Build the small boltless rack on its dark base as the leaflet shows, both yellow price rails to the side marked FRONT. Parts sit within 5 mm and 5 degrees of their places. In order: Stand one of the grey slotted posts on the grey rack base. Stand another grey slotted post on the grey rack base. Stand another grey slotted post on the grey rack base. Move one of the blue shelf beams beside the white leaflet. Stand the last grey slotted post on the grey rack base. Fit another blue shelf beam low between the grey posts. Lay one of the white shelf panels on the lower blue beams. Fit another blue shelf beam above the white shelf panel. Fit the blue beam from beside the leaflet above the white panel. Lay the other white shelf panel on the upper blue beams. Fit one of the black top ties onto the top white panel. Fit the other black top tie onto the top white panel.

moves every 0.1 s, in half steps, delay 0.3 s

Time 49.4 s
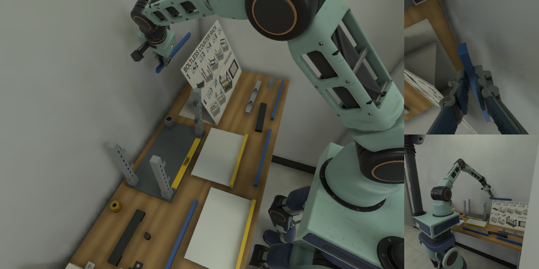C551 R459607433493583555411469535011e527524338

R575494489497500489500
R588510490497500489500
R592526489496500487500
R589540489496500487500
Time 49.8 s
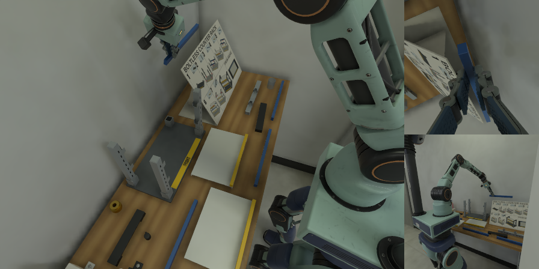C551 R472601431497584554410475535011e535517335

R583554492496500487500
R573562493496500490500
R565572493497500492500e500502511
R558578495497500492500
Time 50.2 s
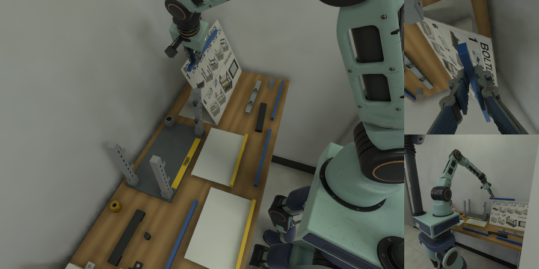C551 R491610429504586551408484535011e541512334

R555582495497500492500
R554584496498500493500
R554582496498500493500
R554582496498500493500
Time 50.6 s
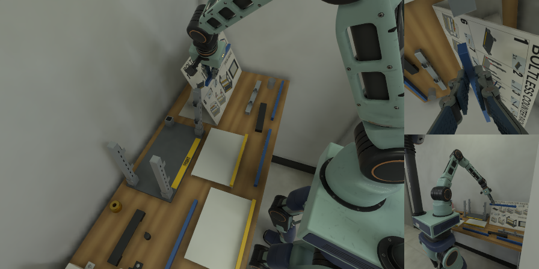C551 R504627428509587549407490535011e539514336

R554584496498500493500
R552580495498500493500
R548580496
R538576498499500496500
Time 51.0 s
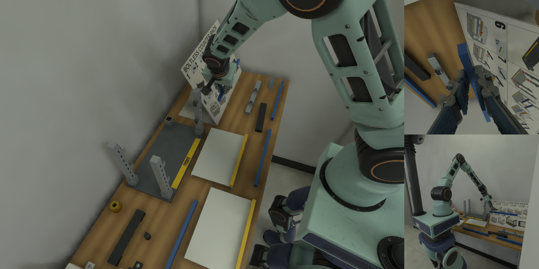C551 R516645427513587548406495535011e532520339

R528574497
R513564498
R507548498501500499500
R503532500
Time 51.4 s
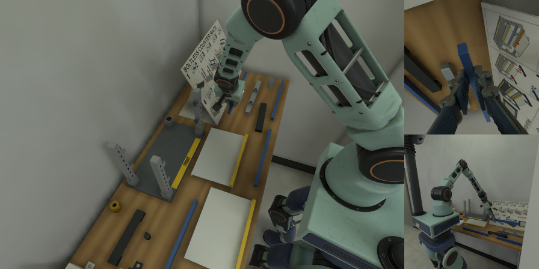C551 R525665426516587546406499535011e523530344

R501518499
R499508499
hold
R500500500
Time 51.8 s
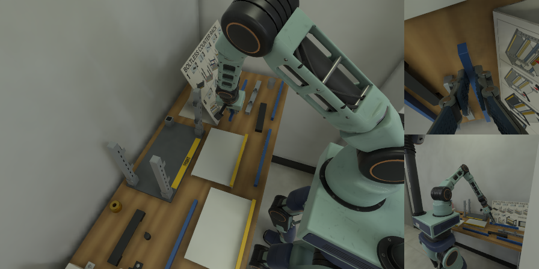C551 R525671426517587546406499535011e518537345

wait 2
R500508500
R500518500
R500526500
R499528499
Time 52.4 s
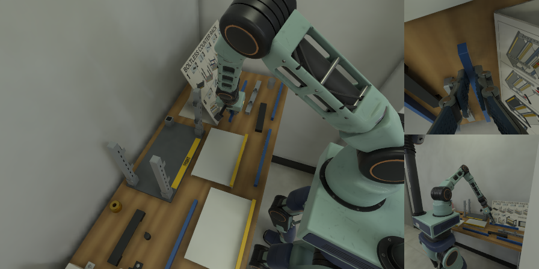C551 R525671426516587546406499534011e518537346

R499520499
R499510499
R500504500
R500504500
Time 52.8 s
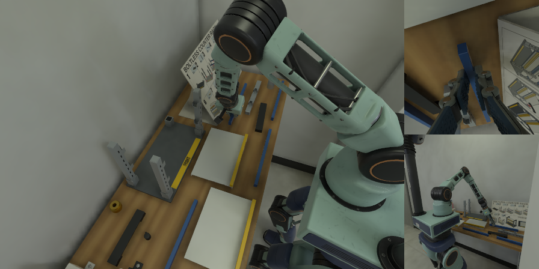C551 R525677426517587546406499535011e515542346

R500506500
R500506500
hold
hold
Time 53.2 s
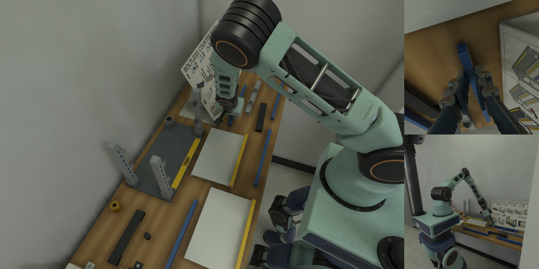C551 R525679426516587546406499534011e514543346

R500500500
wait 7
R500500500500500500517
hold
hold
hold
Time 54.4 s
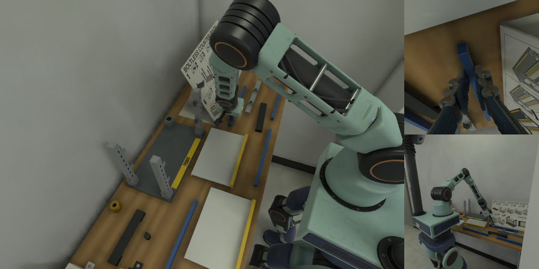C551 R525679426516587546406499535011e514543346

hold
hold
hold
hold
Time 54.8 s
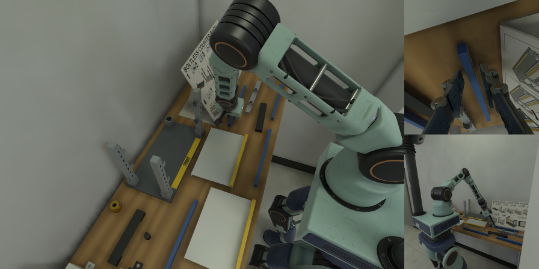C551 R525679426516587546406499535029e514543346

R500480500
R501460501
R504452504
R510456510500502500512
R522460521501502499500
R532462533
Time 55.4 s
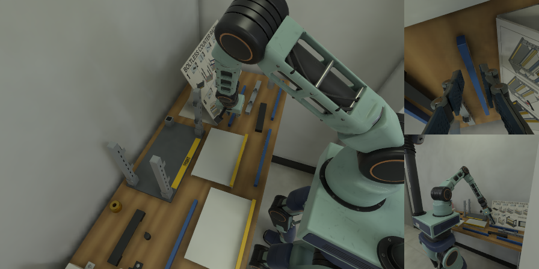C551 R525672427516587547406499534029e517538345

R546466547503502497500
R556470557504504499500
R559482557
R556492554
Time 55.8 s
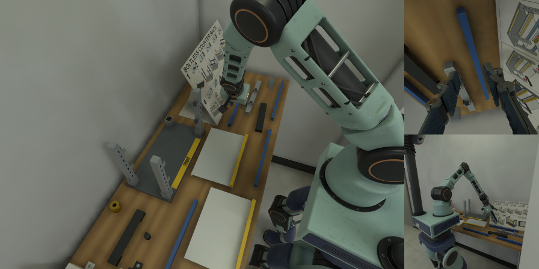C551 R534663435518586548407500536041e524532349

R552500550
R542506543
R533506532
R522502521
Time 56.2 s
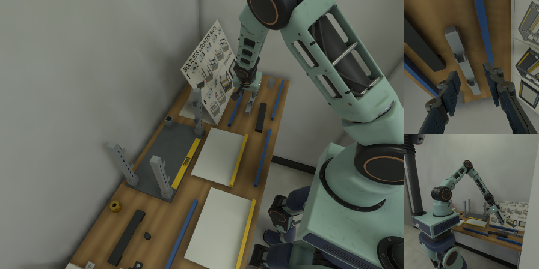C551 R544661446518586548407499537041e531531359

R510500513
R504500507
hold
hold
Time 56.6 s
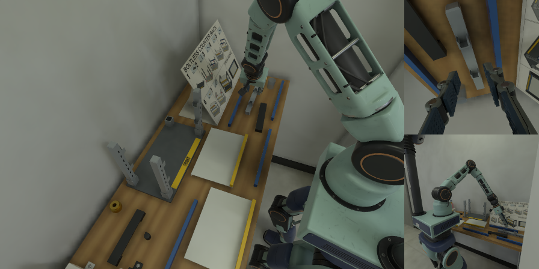C551 R550662451518586548407499537041e534532364

hold
R503522506
R506546514
R509560520
R507562521
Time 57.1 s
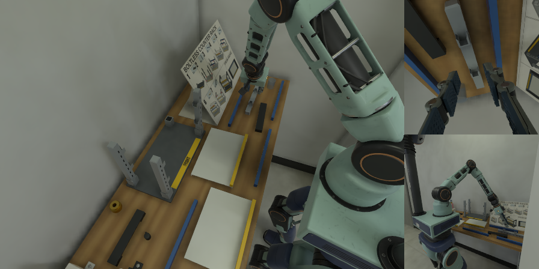C551 R550662451518586548407499537041e533533365

R507552515
R503538511
R502522507
R503514503
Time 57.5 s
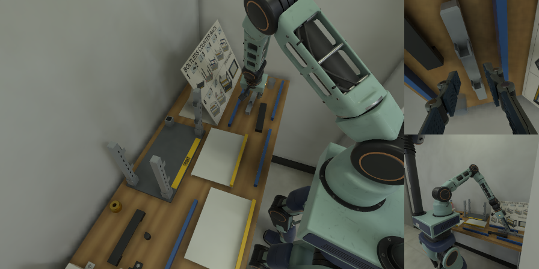C551 R551675455519586548407499537041e530544372

R501508501
hold
hold
R500498500501500499460
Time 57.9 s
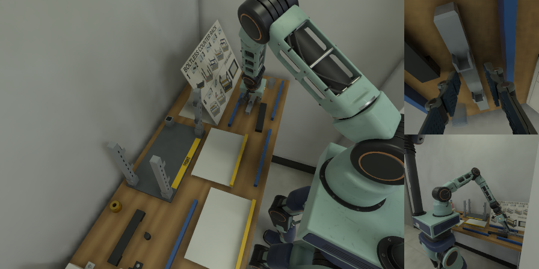C551 R552680457518586548407499537041e529548374

hold
R500500500
hold
hold
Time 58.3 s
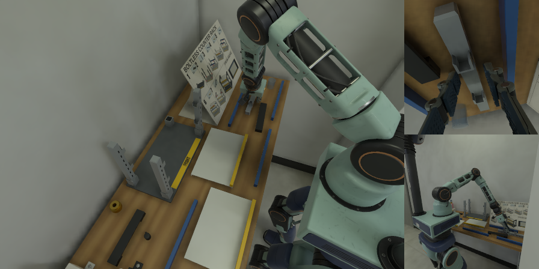C551 R552680457519585549407499537034e528548373

hold
hold
hold
R500478500
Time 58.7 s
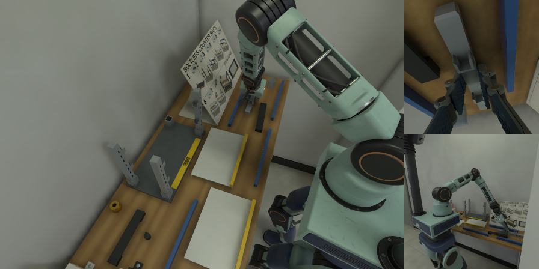C551 R552680457519585549407499537021e528548373

R500452500500498500500
R499428501500494497500
R497416500498490493500
R486406500498480487500
R479402499498472482500e535434458
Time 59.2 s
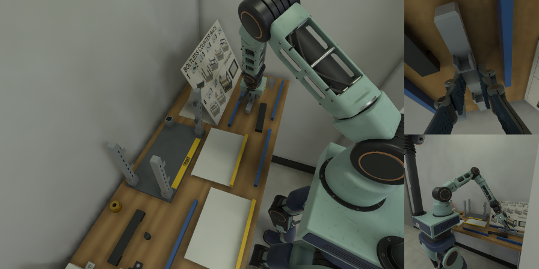C551 R552673457518585549407500536021e531540371

R470400499498466476500e535438456
R463404498497464475500
R456404496497462472500
R455406495498460470500
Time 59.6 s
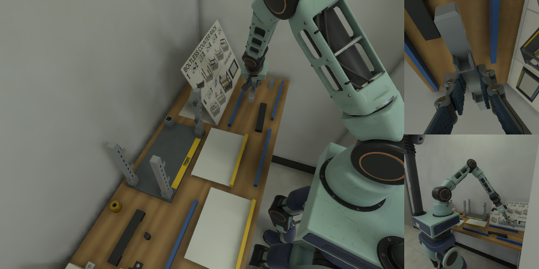C551 R549653457519584551402510519021e539526362

R450408491497458469500
R449412489495458468500
R445412488495456465500
R442414485497456463500
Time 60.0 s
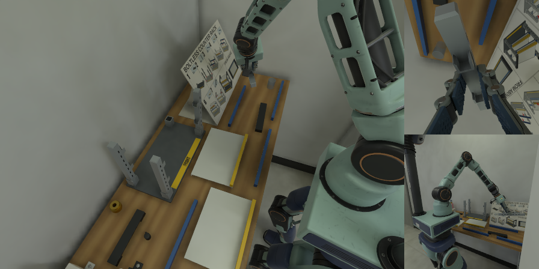C551 R539632456521580556406531490021e546516353

R439418483497456463500
R436422480495456462500
R436428477494456460500
R433432474494456460500
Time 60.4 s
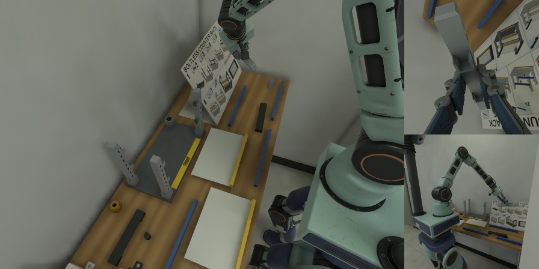C551 R527613452523577560426554460021e551511347

R429438470495456459500
R426444467494458458500
R423452462494458458500
R419462457494458458500
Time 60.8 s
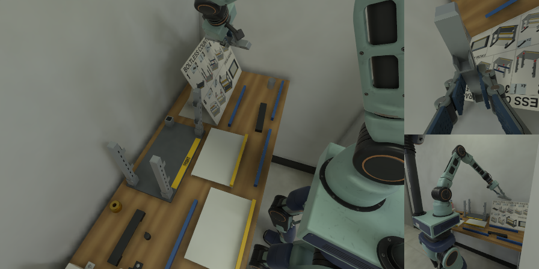C551 R513597447525573564462568438021e550510343

R419476455494460458500
R420492453494464458500
R421510452495464459500
R421524449495464459500
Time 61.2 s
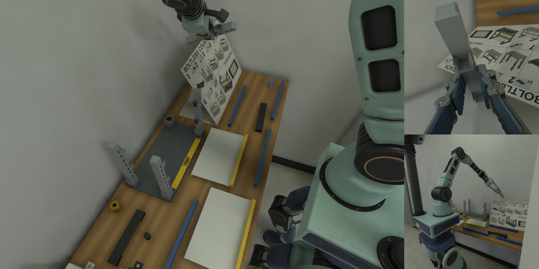C551 R496587438526568569506570429021e544512341

R427540452492466459500
R434552459492468459500
R439566463494468460500
R446574467494470460500
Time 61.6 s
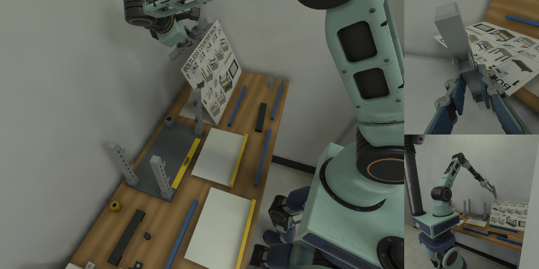C551 R479590427528563573546558432021e533520340

R450582471492470462500
R453588477492472462500
R460588481494476466500
R464588485494478469500
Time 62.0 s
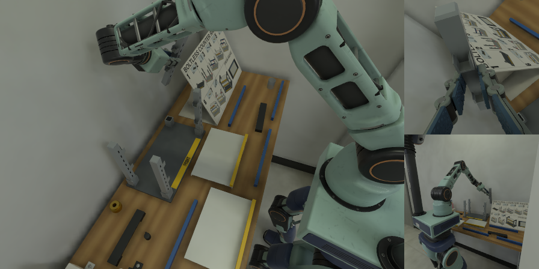C551 R466606419530558576575535444021e520532339

R472576492494480475500
R479562496495484482500
R486546497497490486500
R490532499497494492500
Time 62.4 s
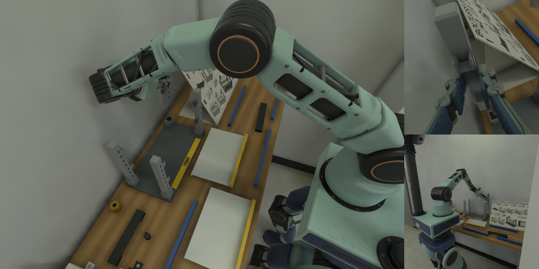C551 R457625415531554578590511457021e510547339

R493518499499496496500
hold
R499500499
R500500500
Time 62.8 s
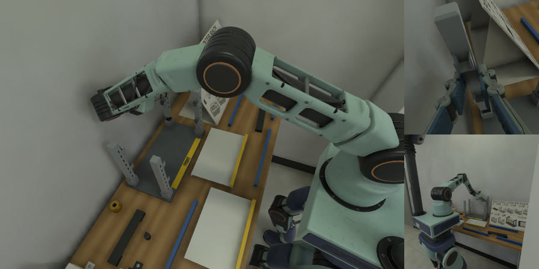C551 R454634415531553579593501463021e506553339

hold
hold
hold
R500504500
R500508500
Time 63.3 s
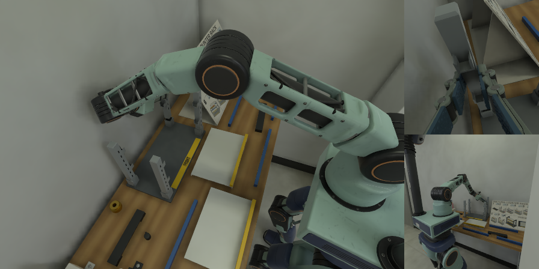C551 R454635415531553579593501463021e506554339

R500512500
R500510500
R501510499
R500510500
R500510500
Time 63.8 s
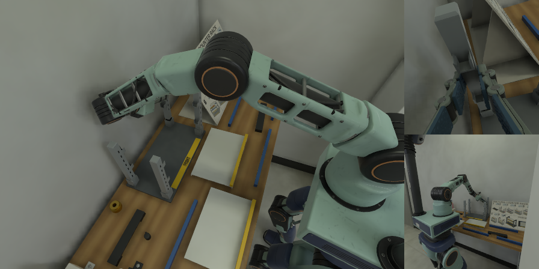C551 R454637415531553579593501463021e506555339

R500510500
R500510500
R500510500
R500510500
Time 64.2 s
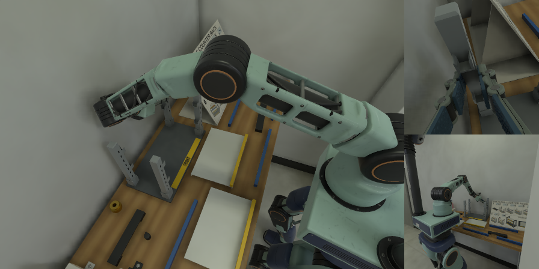C551 R454639415531553579593501463021e505556339

R500510500
R500510500
R500510500
R500510500
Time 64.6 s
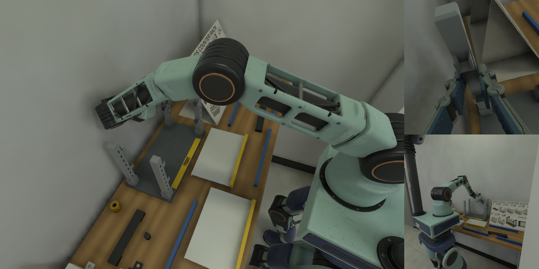C551 R454641415531553579593501463021e505558340

R500510500
R500510500
R500510500
R500510500
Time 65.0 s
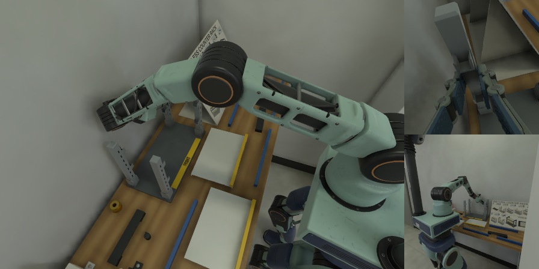C551 R454644415531553579593501463021e504559340

R500508500
R500506500
R500508500
R500508500
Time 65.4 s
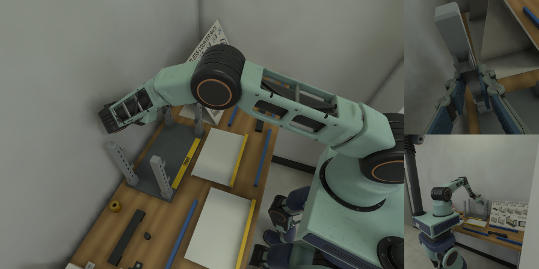C551 R454646415531553579593501463021e504561340

hold
hold
R500500500
hold
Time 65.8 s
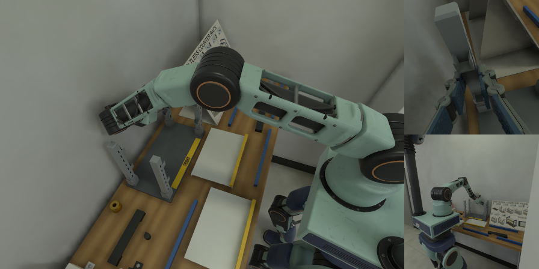C551 R454647415531552579593501463021e503562340

hold
hold
R500500500500500500519
hold
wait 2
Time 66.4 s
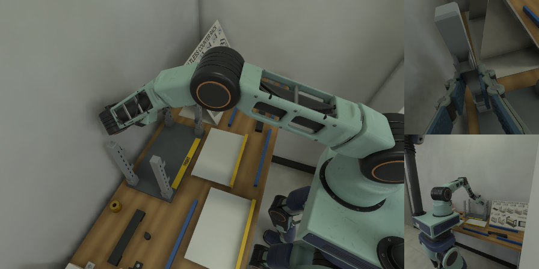C551 R454647415531553579593501463021e504561340

hold
hold
hold
hold
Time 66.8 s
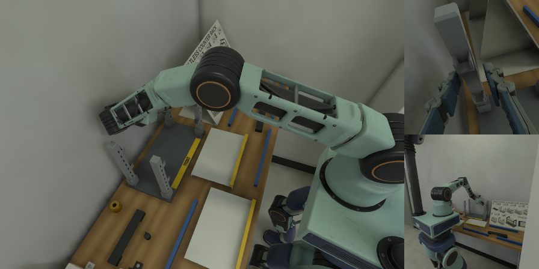C551 R454647415531553579593501463041e504561340

hold
hold
R493492482
R485480461
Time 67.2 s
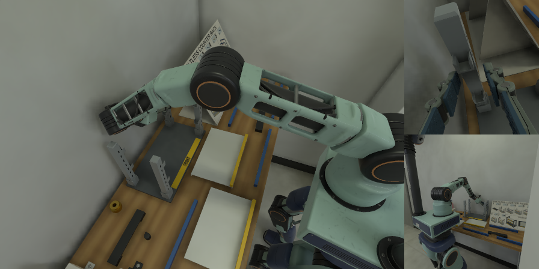C551 R454647415531553579593501463041e504561340

R482468444
R488460438499502501485
R496454427497508514500
R502448418496516527500
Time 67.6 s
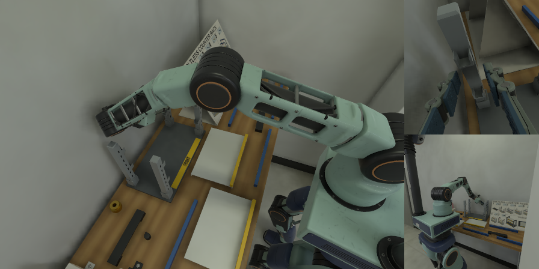C551 R452643408530553579593501464041e503559336

R507446415494526538500
R510446415489534545500
R513450421488538547500
R514452428488540547500
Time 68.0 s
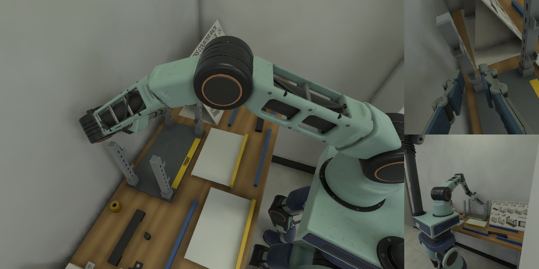C551 R452634393528559576589513456026e508546329

R516456432488542544500
R517456436487542543500
R519458437485546541500
R519458440485548538500
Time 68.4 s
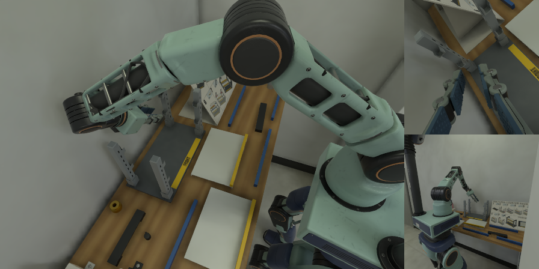C551 R454623376524574563564537433026e518531326

R519460443485548536500
R522460443484550534500
R525460446482550530500
R525462446481552529500
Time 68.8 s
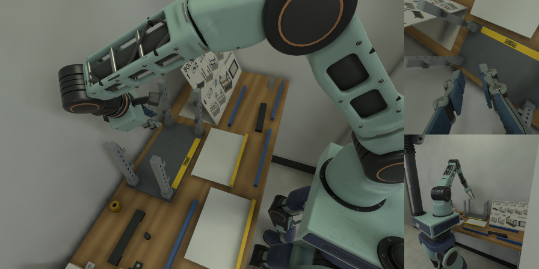C551 R458614363518586548526543413026e529519325

R527464449481554526500
R530464449479554524500
R532466450479554522500
R536468451479554519500
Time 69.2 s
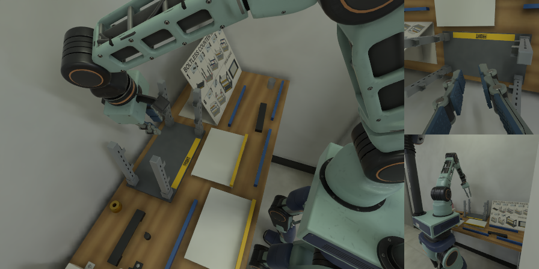C551 R464604349510595528476530408026e541511324

R540476450476554516500
R544484451476552513500
R543498455476550510500
R540514458476550507500
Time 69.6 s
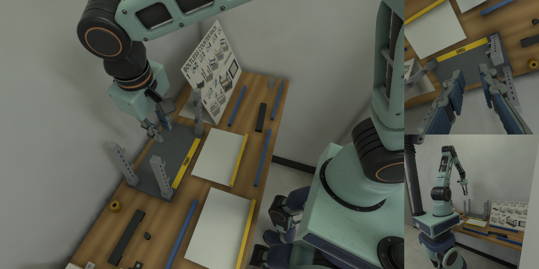C551 R472597338503599510437509422026e555504323

R535532461476550505500
R526546464475548503500
R515560464473550502500
R507566465472552500500
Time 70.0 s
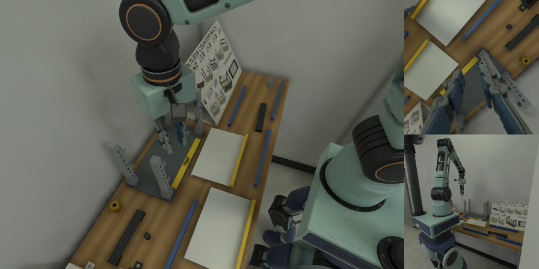C551 R480599330497600494415494447026e566501322

R501572462470554496500
R497574460469554495500
R489580456467552493500
R485582452469548492500
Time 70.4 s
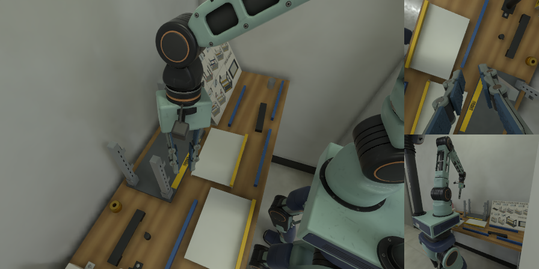C551 R483612322490597477402487485026e564501323

R481586448473542491500
R479588444477532492500
R476584444487518496500
R475578445494506500500
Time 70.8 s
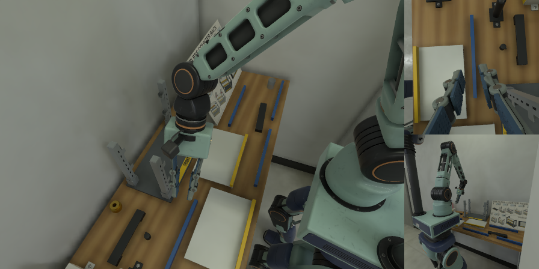C551 R481630312484590459403494525026e551506327

R477566449
R480554458
R485538469
R490526479
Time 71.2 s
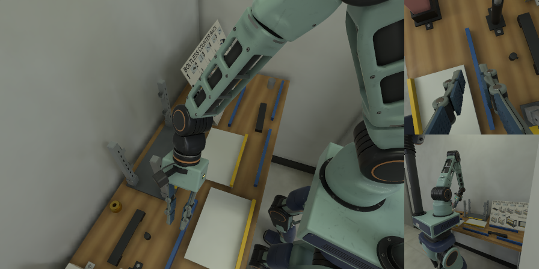C551 R476648300482587453407501537026e536515330

R494514489
R496506493
hold
hold
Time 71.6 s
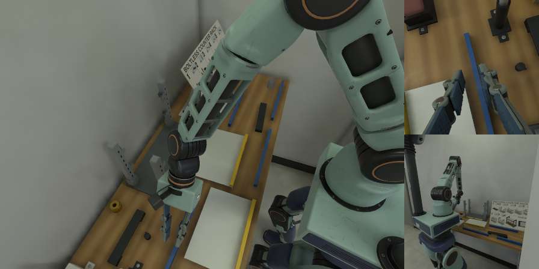C551 R473656294482586453407500536026e530519330

hold
R501520501
R503544503
R503562506
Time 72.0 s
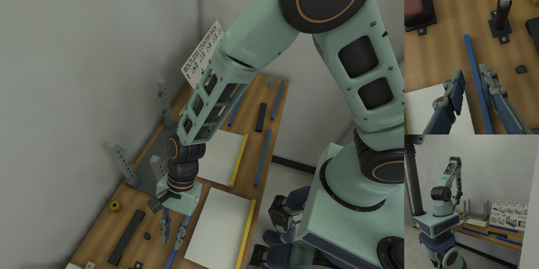C551 R472656293481586453407500536026e530519330

R502566507
R503566506
R503556506
R501542504
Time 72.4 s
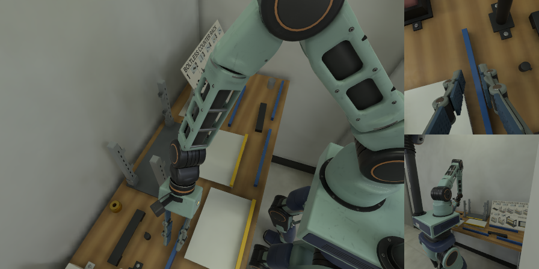C551 R473668294482586453407500536026e523528336

R501530504
R501520501
R501514501501500499500
hold
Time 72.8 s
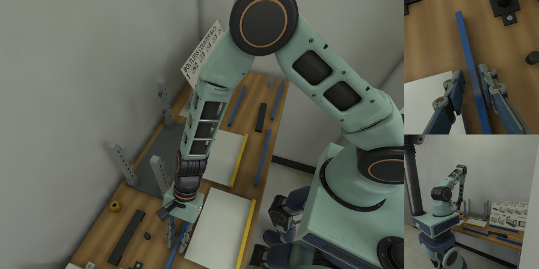C551 R473678295481586453407500536026e518536343

R500502500
hold
R500500500500500500474
hold
